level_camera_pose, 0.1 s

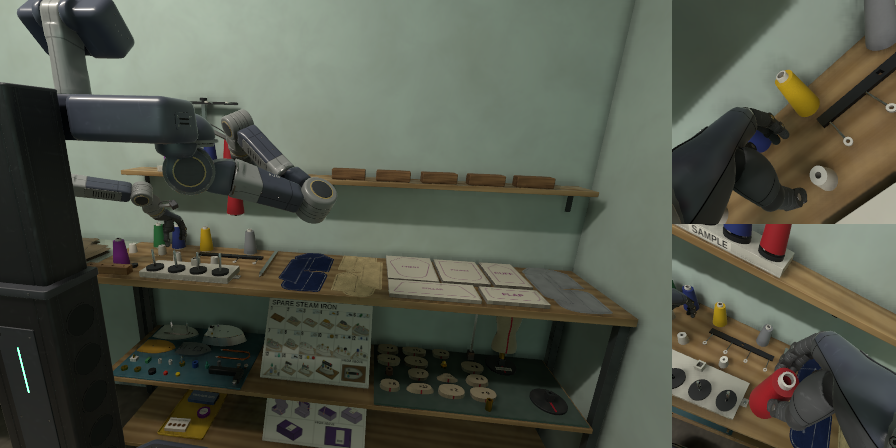R -316 195 1085, -25 97 3, 14 0 99, 31, tips 14 22 124, 23 67 125, 6 69 125, -11 43 56, -22 42 51. L -620 443 1288, 2 100 2, -24 3 -97, 66, tips 15 -6 125, 24 -87 126, 6 -88 126, -10 -40 66, -21 -40 59. Base. Camera 522, 1 27 96, 100 -3 0
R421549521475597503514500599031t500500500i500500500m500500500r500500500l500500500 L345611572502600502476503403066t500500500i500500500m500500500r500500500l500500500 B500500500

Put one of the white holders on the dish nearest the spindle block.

R421549521475597503514500599016t505534488i498484495m499483493l501500501 L333612578501600502483502402067r500500501l500501501
